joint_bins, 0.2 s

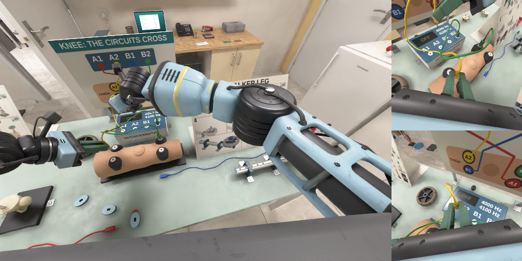R joints 112 -13 -91 54 -111 44 25, 626 231 203, 47 54 -70, 76 -65 0, 12. L joints 129 81 -120 125 -97 29 -2, 476 282 164, 50 -52 -69, -72 -70 0, 12. Torso joints 416. Base. Head -5 50. Camera 186 -7 558, 64 -5 -77, -8 -100 0

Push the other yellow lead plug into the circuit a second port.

117 128 121 126 118 118 132 0 126 122 129 121 133 126 125 0 128 128 128 128 128 128
